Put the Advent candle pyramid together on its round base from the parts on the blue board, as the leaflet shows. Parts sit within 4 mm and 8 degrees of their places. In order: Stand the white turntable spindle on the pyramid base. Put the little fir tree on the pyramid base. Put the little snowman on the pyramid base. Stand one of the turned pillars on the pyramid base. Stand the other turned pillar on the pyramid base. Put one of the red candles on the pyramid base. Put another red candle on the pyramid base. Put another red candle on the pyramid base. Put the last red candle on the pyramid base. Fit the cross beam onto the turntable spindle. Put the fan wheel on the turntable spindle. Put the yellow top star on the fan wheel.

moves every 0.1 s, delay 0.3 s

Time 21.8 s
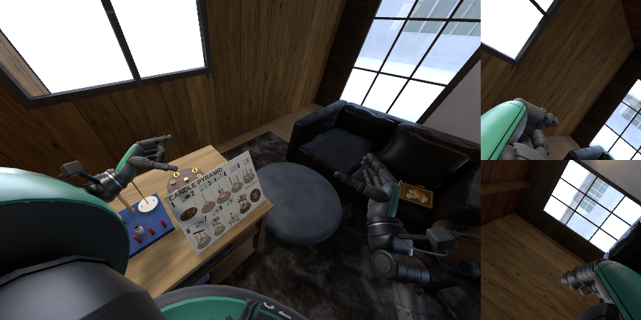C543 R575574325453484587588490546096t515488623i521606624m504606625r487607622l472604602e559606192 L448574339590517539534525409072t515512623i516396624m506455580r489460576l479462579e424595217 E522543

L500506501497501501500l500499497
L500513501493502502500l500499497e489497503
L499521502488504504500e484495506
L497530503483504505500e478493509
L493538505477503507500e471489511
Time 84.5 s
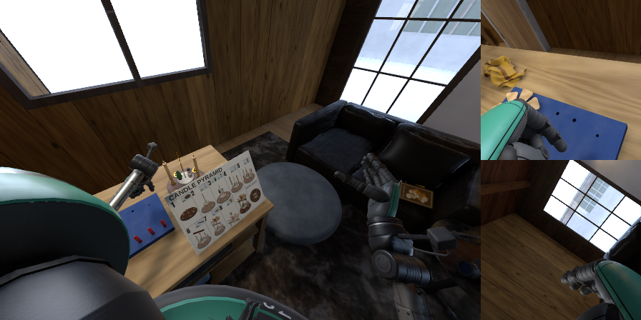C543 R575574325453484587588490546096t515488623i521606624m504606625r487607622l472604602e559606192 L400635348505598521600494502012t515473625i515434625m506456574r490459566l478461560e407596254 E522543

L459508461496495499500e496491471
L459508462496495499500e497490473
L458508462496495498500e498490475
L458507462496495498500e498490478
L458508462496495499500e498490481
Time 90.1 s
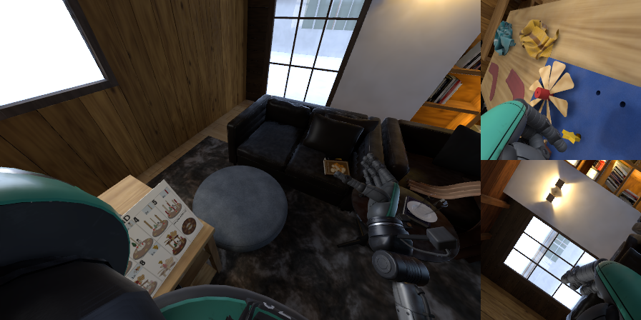C543 R575574325453484587588490546096t515488623i521606624m504606625r487607622l472604602e559606192 L326653253528594480576491565012t515473624i515434625m506456574r490459566l478461560e396579227 E522543

L515524479492492497500
L510519488496496498500
L505512495
L502505499
hold
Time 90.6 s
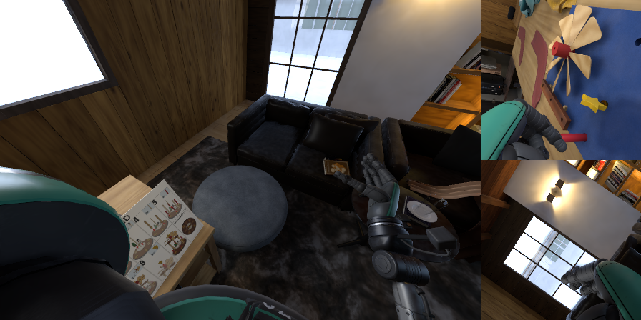C543 R575574325453484587588490546096t515488623i521606624m504606625r487607622l472604602e559606192 L336665237540587470561499579012t515473624i515434625m506456574r490459566l478461560e398583231 E522543

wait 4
L499501500
hold
hold
hold
L503507498500499501500
L506514495
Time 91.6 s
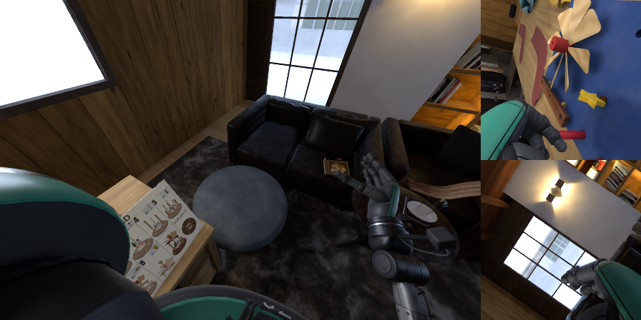C543 R575574325453484587588490546096t515488623i521606624m504606625r487607622l472604602e559606192 L337666236540586470561499579012t515473624i515434625m506456574r490459566l478461560e398584232 E522543

L507517493499499500500
L506516494
L506514496
L505512496t500496500i500503500
L503508498t500494500i500505500
L501505499
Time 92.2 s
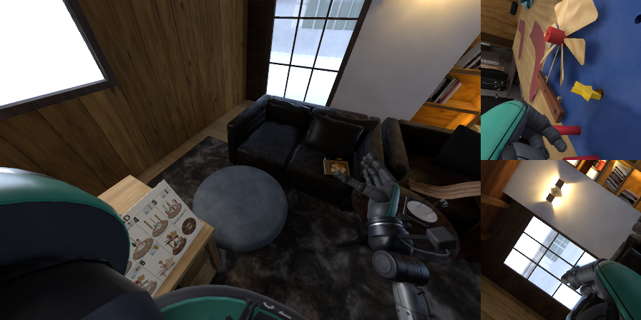C543 R575574325453484587588490546096t515488623i521606624m504606625r487607622l472604602e559606192 L340672234540586470560500580012t515473624i515434625m506456574r490459566l478461560e400587233 E522543

L500503499t500495500i500505500
Lt500495500i501505500
Li501505500
Lt501497499i501504499
Lt501493497i501508497m500500498r500500498l501500498
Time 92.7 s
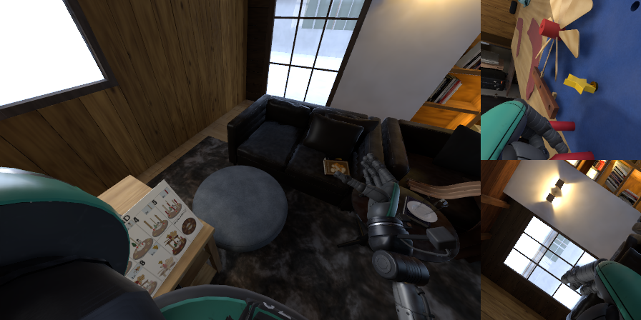C543 R575574325453484587588490546096t515488623i521606624m504606625r487607622l472604602e559606192 L341675233540586470560500580004t515467625i515439626m506456574r490459566l478461560e400587234 E522543

Lt501488495i501511495m500500497r500500497
L500500500t501488496m500500497l501500497
L500492501i502510497m500500497r500500497
L499483501m500500497r500500497l501500498
L494475503500502500500i502511497m500500497r500500497l500500498
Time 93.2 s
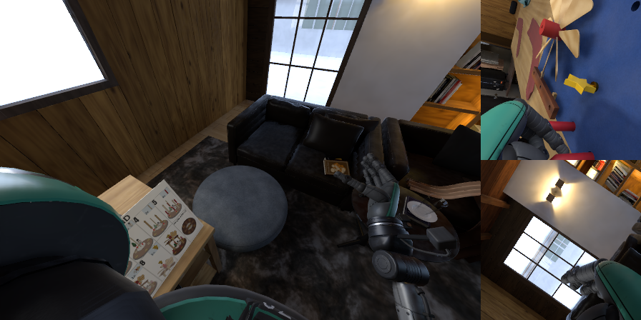C543 R575574325453484587588490546096t515488623i521606624m504606625r487607622l472604602e559606192 L341675233540586470560500580002t515465624i516442625m506456573r490459565l479461558e400587234 E522543

L489469508500504500500e492485484
L483464517500507500500m500500497r500500497l500500498e488482490
L479461526500511500500
L479461534500513500500m500500497r500499497l500499498
L482463538500514499500
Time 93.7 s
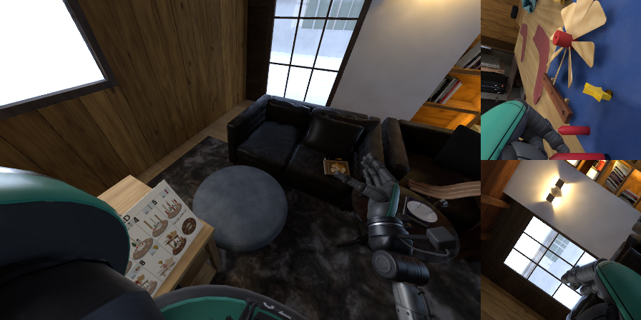C543 R575574325453484587588490546096t515488623i521606624m504606625r487607622l472604602e559606193 L339665234539587468562501579001t515465624i516441625m507456568r490460561l479461555e399584227 E522543

L485466542500515499500t502489497m500500497l500499498
L486468545500516500500m500499498r499499499
L488470546500517500500
L490471548500517500500
L491474550500517500500m500500499r500499499l500499499e486485518
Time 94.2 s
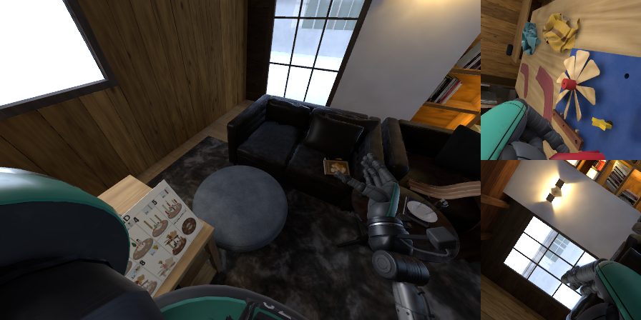C543 R575574325453484587588490546096t515488623i521606624m504606625r487607622l472604602e559606192 L329645251531586461578500562001t515465624i516441625m507456565r490459557l478459552e393576229 E522543

L493476551500518500500e487485520
L494479552500518500500e489487522
L496481553500519500500e490488524
L497484554500519500500e492489524
L498486554501519500500e493489524
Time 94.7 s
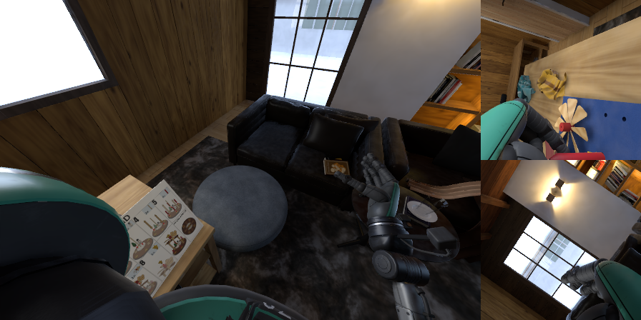C543 R575574325453484587588490546096t515488623i521606624m504606625r487607622l472604602e559606192 L324630276517586452594501535002t515465624i516441625m507455563r490458556l478458551e386570238 E522543

L500490553501519500500e494489525
L501494552500520500500
L503498551500520500500
L504502550501520500500
L506508549501520500500
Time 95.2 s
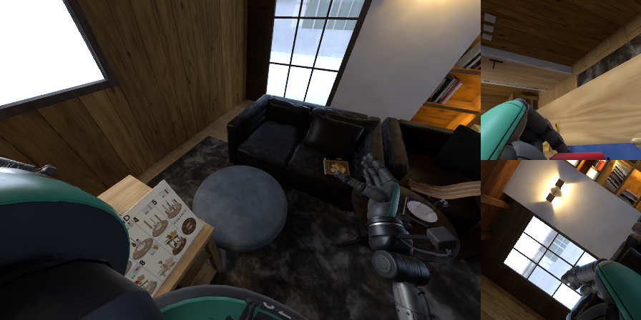C543 R575574325453484587588490546096t515488623i521606624m504606625r487607622l472604602e559606192 L321621306499586449600501498002t515465624i516441625m507455562r490457556l478458551e381563254 E522543

L508515547501520500500e501492524
L511523544501519500500
L514531541501519500500
L516540535501518499500
L517547528501516499500
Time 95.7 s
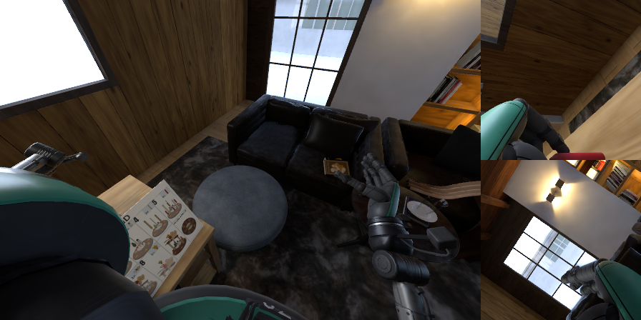C543 R575574325453484587588490546096t515488623i521606624m504606625r487607622l472604602e559606192 L323623329483586452594500467002t515465624i516441625m507455562r490457556l478458551e382561265 E522543

L517553519501513500500
L518556512501511500500
L518554505501509500500
L516549500501507500500
L511539498501504500500
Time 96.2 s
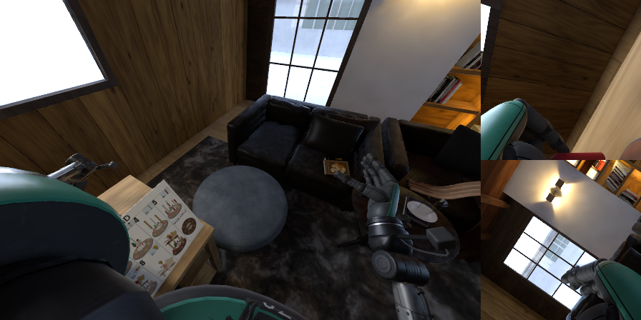C543 R575574325453484587588490546096t515488623i521606624m504606625r487607622l472604602e559606192 L330642345469586458581500441002t515465624i516441625m507455562r490457556l478458551e387567276 E522543

L507528499501502500500
L504515500t503489496r500499500
hold
hold
hold
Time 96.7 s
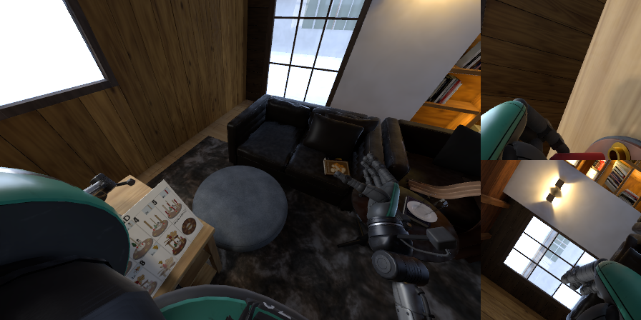C543 R575574325453484587588490546096t515488623i521606624m504606625r487607622l472604602e559606192 L336663346465586462574500433002t515465624i516441625m507455562r490457556l478458551e397579279 E522543

L498506500501500501500
L498510499501500503500
L499509499
hold
hold
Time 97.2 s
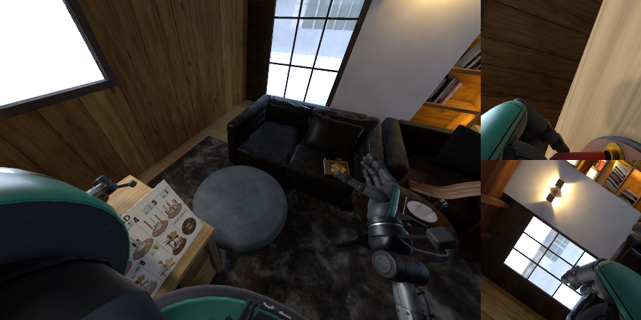C543 R575574325453484587588490546096t515488623i521606624m504606625r487607622l472604602e559606192 L336665346465586463574502433002t516465624i516441625m507455562r490457556l478458550e398580280 E522543

hold
L499502501
L499504501500500501500
L500504501
L500504501
L500504501
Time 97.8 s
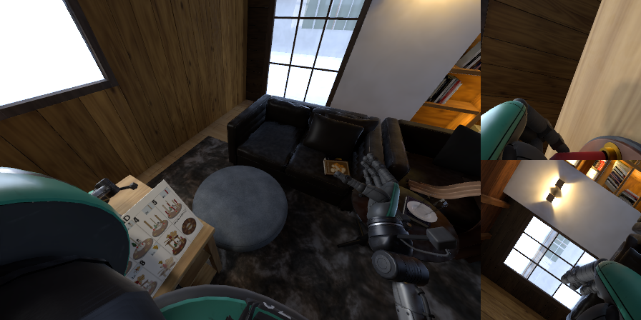C543 R575574325453484587588490546096t515488623i521606624m504606625r487607622l472604602e559606192 L336667346463585464574504433002t516465624i516441625m507455562r490457556l478458550e399581281 E522543

L500505501
L500506501
L499506501t500489497
L499507500
L500508501
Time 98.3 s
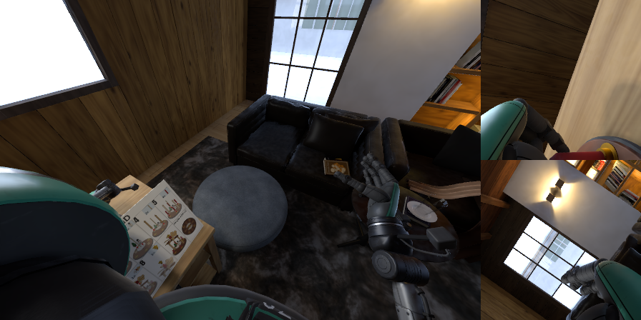C543 R575574325453484587588490546096t515488623i521606624m504606625r487607622l472604602e559606192 L336669346462585464574504433002t516465624i516441625m507455562r490457556l478458550e400582282 E522543

L500507501
hold
hold
L499502500
hold
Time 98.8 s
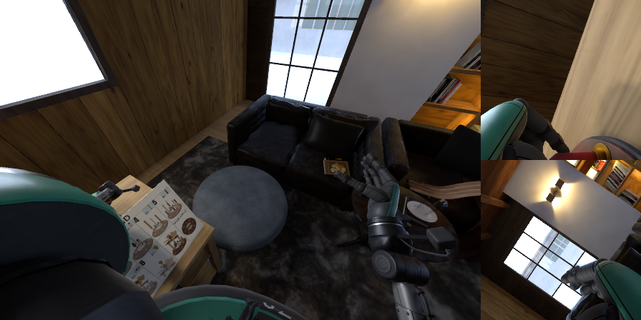C543 R575574325453484587588490546096t515488623i521606624m504606625r487607622l472604602e559606192 L336671346462585464574504433002t515465624i516441626m507455562r490457556l478458550e403583284 E522543

Lt501494498i501506498
Lt500501500i500501500
Li500499500
Lt500501500i500498500
Lt500502500i500498500
Lt500503500i499497500
Lt500506500i499495500m500501504r500502503l500501503
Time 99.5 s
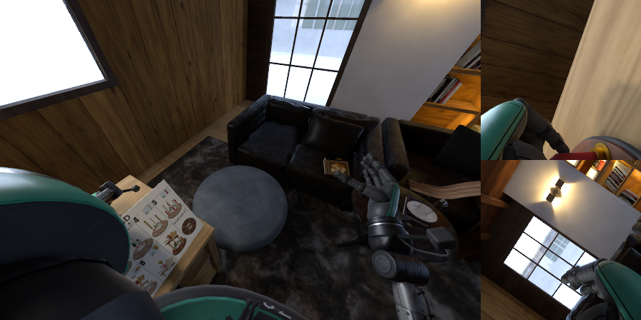C543 R575574325453484587588490546096t515488623i521606624m504606625r487607622l472604602e559606192 L336671346462585464574504433004t515467624i516440626m507455562r490457556l478458550e403583284 E522543

Lr500501503
Lt500503500m500501508r500502506l501502506
Lm500500504l501501503
hold
Lm499500502r500500502l500500502
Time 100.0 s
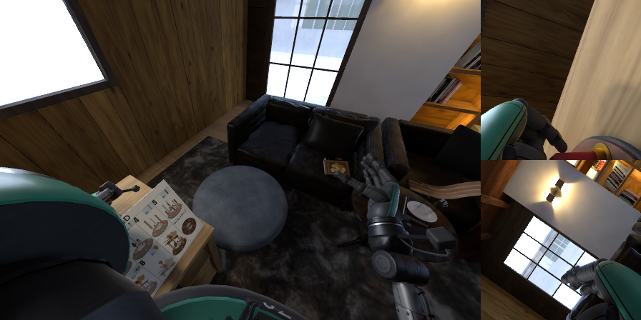C543 R575574325453484587588490546096t515488623i521606624m504606625r487607622l472604602e559606192 L336671346462585464574504433012t515472624i515434626m507456566r490458559l478459553e403583284 E522543

L501497503r500500502
L504489507r500500502
L507480510501500500500m500500502r500500502l500500502
L511474511502499500500m500500502
L512466509504496499500m500500502r500501501
L514459504508492497500m500500502r500501501
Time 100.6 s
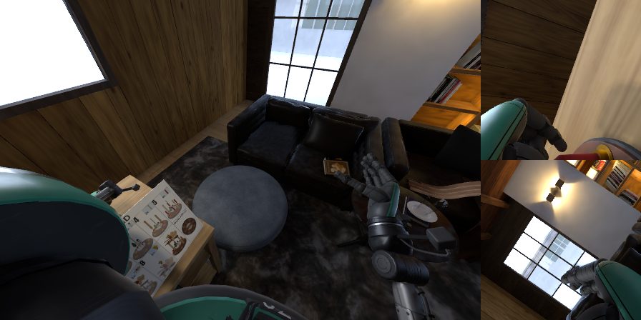C543 R575574325453484587588490546096t515488623i521606624m504606625r487607622l472604602e559606192 L337669347462585464574504433012t515473624i515434626m506457571r490459564l478460558e402582283 E522543

L516454499511490496500
L518452496511489495500e472467476
L518451495511489495500e478472478
L519452494511489495500
L519453493511488495500
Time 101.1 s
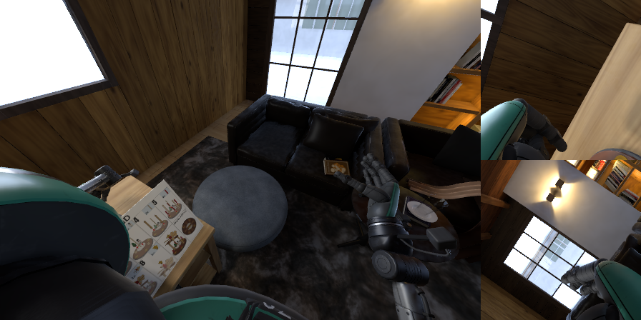C543 R575574325453484587588490546096t515488623i521606624m504606625r487607622l472604602e559606192 L345648350468591472581510442012t515473624i515434626m506457574r490460566l478460559e387570270 E522543

L519453492511488496500
L518456492510489496500
L517461493509490497500
L516470495507492497500e500502491
L513480497505494498500
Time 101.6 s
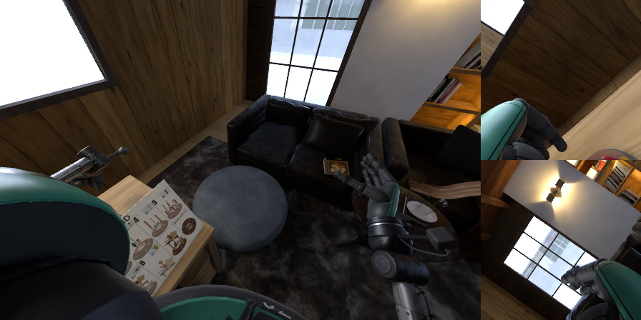C543 R575574325453484587588490546096t515488623i521606624m504606625r487607622l472604602e559606192 L355625348479597485590513459012t515473624i515434626m506457574r490460566l478460559e383566260 E522543

L508489498503497498500
hold
L501500500500499500500
L500502500
hold
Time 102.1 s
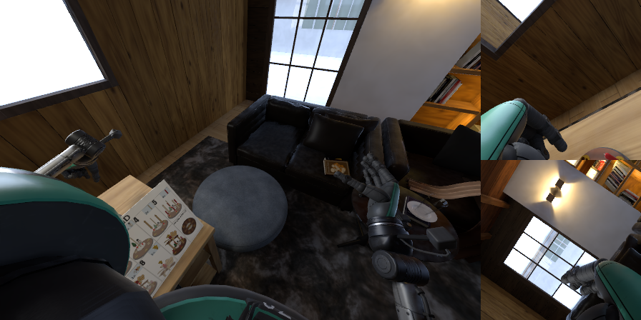C543 R575574325453484587588490546096t515488623i521606624m504606625r487607622l472604602e559606192 L363611346484599495595514471012t515473624i515434626m506457574r490460566l478460559e384568255 E522543

B498501503
B491503510
B481506521
B470510533
B462513543
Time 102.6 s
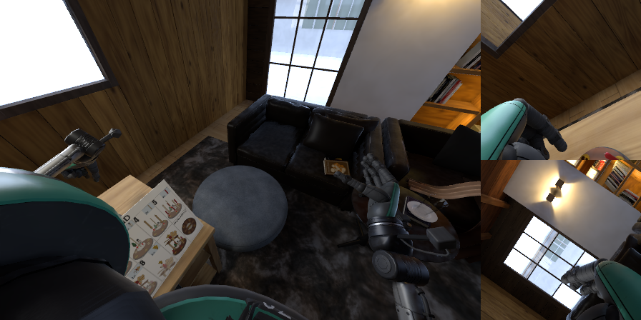C543 R575574325453484587588490546096t515488623i521606624m504606625r487607622l472604602e558606192 L363610346484599495595514472012t515473624i515434626m506457574r490460566l478460559e383568255 E522543

B455514550
B451515554
B449515556
B450515556
B453514553
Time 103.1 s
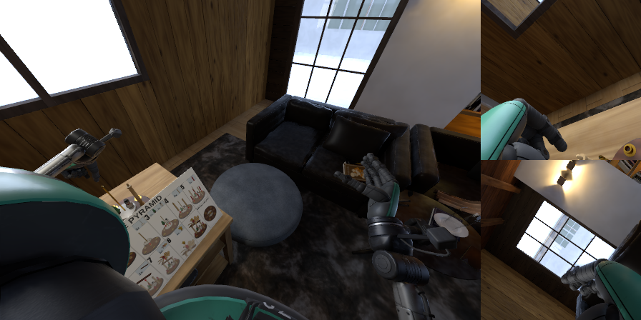C543 R575574325453484587588490546096t515488623i521606624m504606625r487607622l472604602e559606192 L363611346484599495595514472012t515473624i515434626m506457574r490460566l478460559e384568255 E522543

B458513547
B465511538
B475509528
B486505517
hold
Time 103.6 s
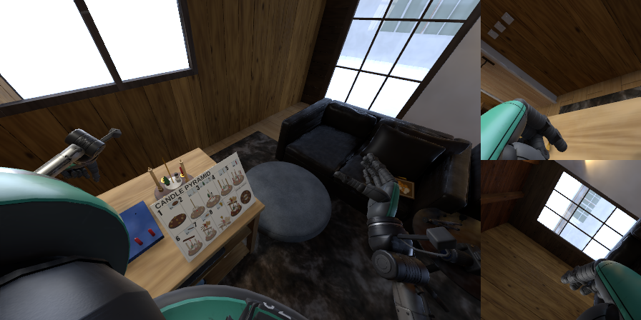C543 R575574325453484587588489546096t515488623i521606624m504606625r487607622l472604602e559606193 L363611346485599495595513472012t515473624i515434626m506457574r490460566l478460559e384568256 E522543

hold
hold
hold
hold
hold
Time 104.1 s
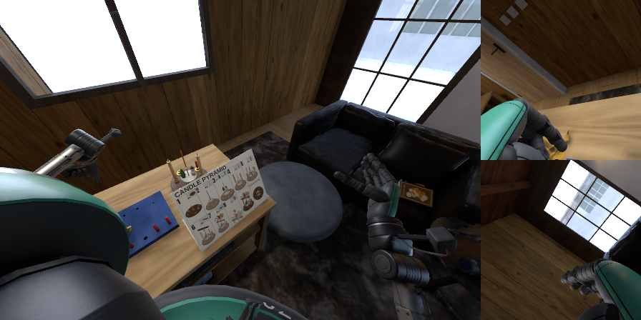C543 R575575325453484587588490546096t515488623i521606624m504606625r487607622l472604602e558606192 L363610346484599495595514472012t515473624i515434626m506457574r490460566l478460559e383568255 E522543

R500504500 L500504500e504511500
R502511501e497509502 L501510501e510526500
R502518501e497516502 L502517501e514539501
R500523500e497521502 L501522501e515544501
R499527500e498524501 L500528500e516546502
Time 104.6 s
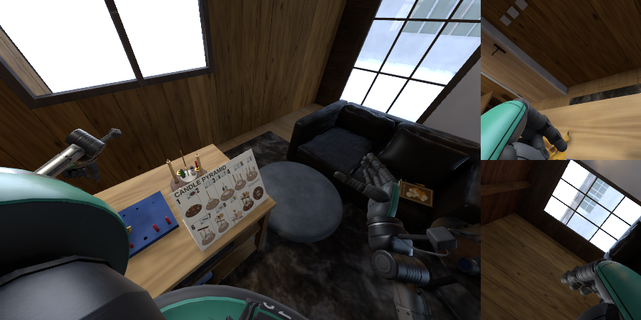C543 R575574325453484587588489546096t515488623i521606624m504606625r487607622l472604602e559606193 L363611346484599495595514472012t515473624i515434626m506457574r490460566l478460559e385569256 E522543

R499528500e498524501 L499529499e515543502
R500525500e498523502 L500525500e512537502
R501523500e497522502 L501522500e510533503
R501522500e497522502 L501522500e510532503
R500523500e498522502 L500523500e510531504
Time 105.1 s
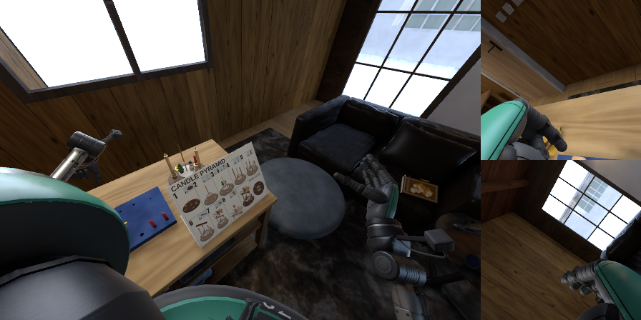C543 R575576324453484587588490546096t515488623i521606624m504606625r487607622l472604602e558607191 L362612344485599495595513472012t515473624i515434626m506457574r490460566l478460559e393584255 E522543

R500521500e497522502 L500521500e508530504
R500521500e497522502 L500521500e508529504
R500522500e497522502 L500523500e510531505
R500523500e497522502 L500523500e510531505
R500523500e498522502 L500523500e511531506
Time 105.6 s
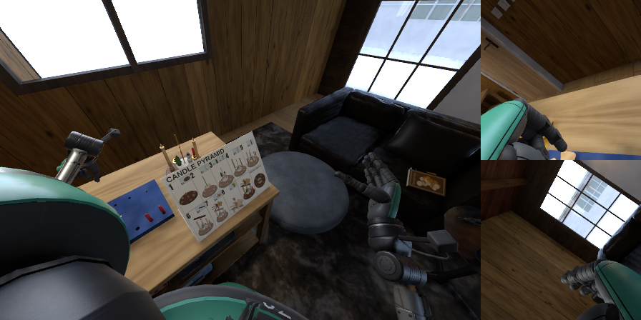C544 R574576322453484587588490546096t515488623i521606624m504606625r487607622l472604602e557605189 L362612343484599495595514472012t515473624i515434626m506457574r490460566l478460559e396586254 E522543

R501522500e498522502 L500522500e512532506
R500522500e497522502 L500522500e514533508
R500519500e495522503 L500519500e515533509
R500513500e493521504 L500514500e514530510
Le513520510
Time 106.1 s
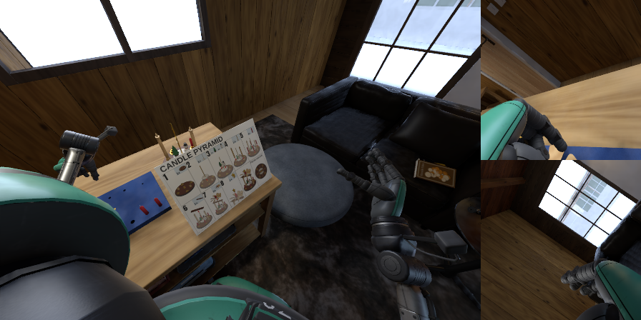C546 R573575319453484587588490546096t515488623i521606624m504606625r487607622l472604602e555604186 L360610339485599495595514472012t515473624i515434626m506457574r490460566l478460559e401591252 E522543

hold
hold
hold
hold
R500503500 L509504495500504499500
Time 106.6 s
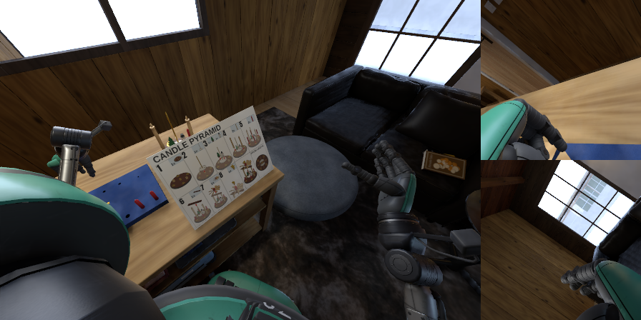C548 R572570316453484587588490546096t515488623i521606624m504606625r487607622l472604602e553603184 L359607336484599496595514472012t515473624i515434626m506457574r490460566l478460559e407595253 E522543

L517505490501507497500
L523505486503511495500
L525505484503514494500
L525506484503516493500
L523507485503517493500
